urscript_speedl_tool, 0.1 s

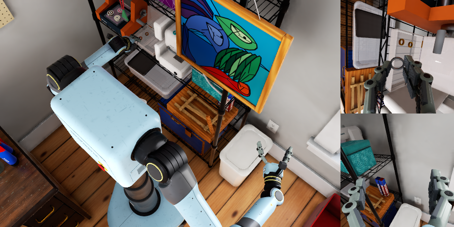R 382 1318 527, 19 10 98, 97 12 -20, 104. L -237 1376 1140, 24 72 65, 44 -68 59, 25. Camera 2333, -4 89 46, 100 4 0

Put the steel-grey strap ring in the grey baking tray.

speedl(in_tool([0.000, 0.000, 0.001, 0.00, 0.00, 0.00]), a=5) # right
rq_move(0) # right
speedl(in_tool([0.106, -0.118, -0.085, 0.00, 0.20, 0.15]), a=5) # left
rq_move(206) # left
